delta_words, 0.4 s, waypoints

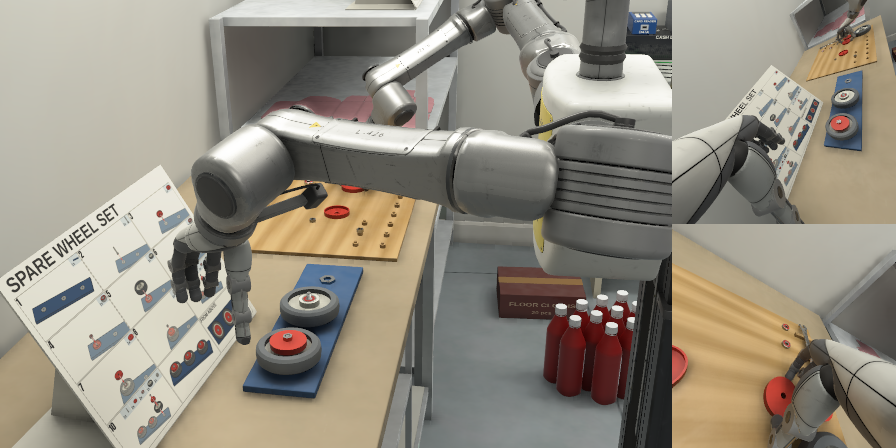R 16 692 1767, 0 100 0, -81 0 58, 33, tips 14 16 125, 17 84 125, 7 47 74, -11 44 66. L -149 476 832, 0 100 0, 55 0 -83, 104, tips 9 10 133, 25 -112 135, 6 -113 135, -11 -113 131. Base. Camera 708, -1 41 91, 100 4 0

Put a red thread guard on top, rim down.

R left 1 up 14 near 5 tipaway 0 close 15t500504500i500496499m500500499r500501498 L right 0 B500500500
